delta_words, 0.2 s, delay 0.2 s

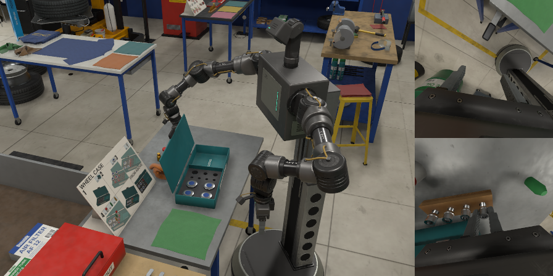R -154 1270 1957, 34 94 -7, 19 0 98, 20. L 187 1097 1090, 0 100 0, 2 0 100, 79. Base. Camera 2168, -1 54 84, 100 2 0

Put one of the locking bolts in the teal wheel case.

R right 1 up 21 close 20 L right 0 B500500500
